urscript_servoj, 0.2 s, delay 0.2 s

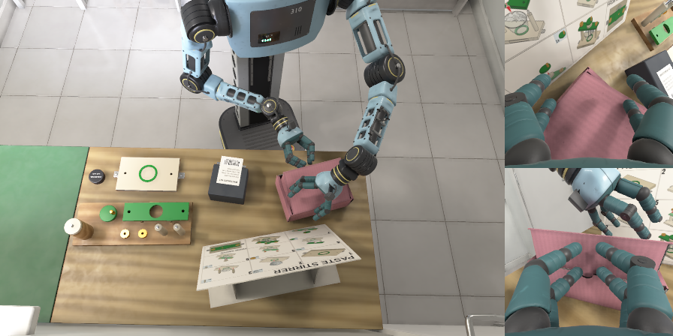R joints -10 14 -44 114 -66 -35 158, 470 -12 113, 97 23 -11, 24 -97 0, 15, tips 19 -16 131, 19 16 131, -19 18 131, -19 -16 131. L joints 66 12 -69 58 92 -55 75, 603 -64 120, 15 -69 -71, -76 -54 37, 92, tips 19 53 131, 19 -54 131, -19 -53 131, -19 56 131. Torso joints 688. Base. Camera 843 -312 1136, -36 11 -93, 29 96 0
servoj([-0.1720, 0.2437, -0.7736, 1.9911, -1.1495, -0.6144, 2.7628]) # right
rq_move(220) # right
set_thumb([0.019, -0.016, 0.131]) # right
set_index([0.019, 0.016, 0.131]) # right
set_middle([-0.019, 0.018, 0.131]) # right
set_ring([-0.019, -0.016, 0.131]) # right
servoj([1.1438, 0.2139, -1.1990, 1.0088, 1.6127, -0.9658, 1.3031]) # left
rq_move(46) # left
set_thumb([0.019, 0.053, 0.131]) # left
set_index([0.019, -0.054, 0.131]) # left
set_middle([-0.019, -0.053, 0.131]) # left
set_ring([-0.019, 0.056, 0.131]) # left
set_torso([0.688])
set_base([0.000, 0.000, 0.0000])

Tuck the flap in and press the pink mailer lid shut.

servoj([-0.2173, 0.2778, -0.7686, 2.0388, -1.1707, -0.6143, 2.7775]) # right
rq_move(189) # right
set_thumb([0.019, -0.023, 0.131]) # right
set_index([0.019, 0.023, 0.131]) # right
set_middle([-0.019, 0.029, 0.132]) # right
set_ring([-0.019, -0.023, 0.131]) # right
servoj([1.1206, 0.2600, -1.2162, 1.1066, 1.5547, -0.8928, 1.3127]) # left
set_thumb([0.019, 0.054, 0.131]) # left
set_middle([-0.019, -0.052, 0.132]) # left
set_ring([-0.019, 0.051, 0.132]) # left
